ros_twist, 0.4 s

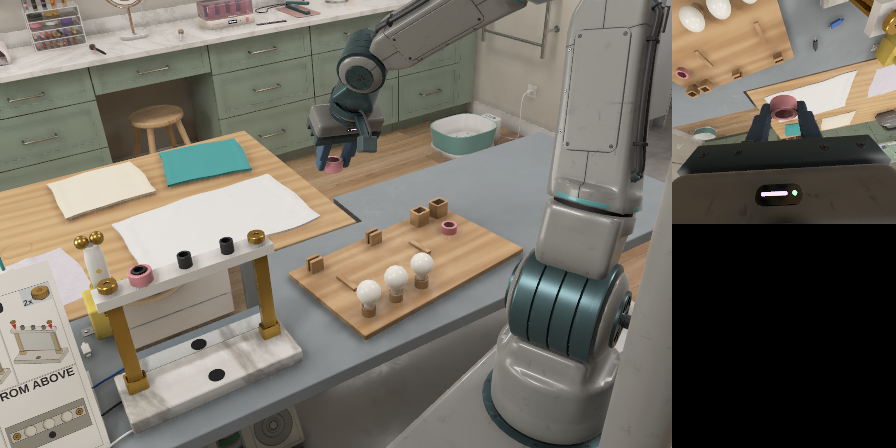R 532 -94 315, 47 -11 -87, 39 92 9, 34. Camera -158 560 759, 62 -59 -51, -71 -70 -5

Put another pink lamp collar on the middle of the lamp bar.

twist: {linear: {x: 0.021, y: 0.273, z: 0.008}, angular: {x: -0.09, y: -0.02, z: 0.66}}
gripper: {position: 0.024}
